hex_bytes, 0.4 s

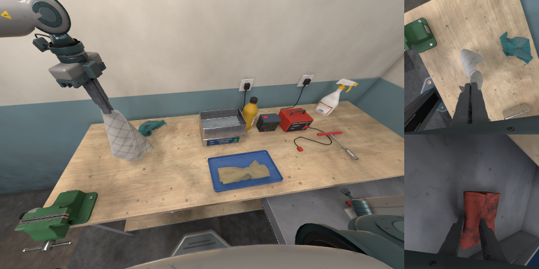R 825 794 161, 66 75 10, 74 -67 10, 32. L -340 300 389, -1 100 0, 11 0 99, 3. Base. Head -8 48. Camera 1581, 0 75 67, 100 0 0

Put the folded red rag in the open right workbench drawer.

80181564F800800800B66800800800800800800FFF800800800800800
